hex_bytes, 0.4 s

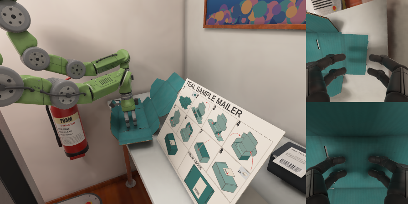R -146 487 804, 4 100 1, -19 0 98, 49, tips 18 -32 131, 18 33 131, -18 33 132, -18 -33 132. L -196 444 1085, 0 100 -7, -16 7 98, 50, tips 19 33 132, 18 -33 132, -18 -33 132, -18 33 132. Base. Camera 490, -3 42 91, 100 7 0

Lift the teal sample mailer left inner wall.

8008008008008008009CD8037F48038008008008007F07F78008008007D78298187FE7EE7BB9BB800800800800800800800800800800800800800800800
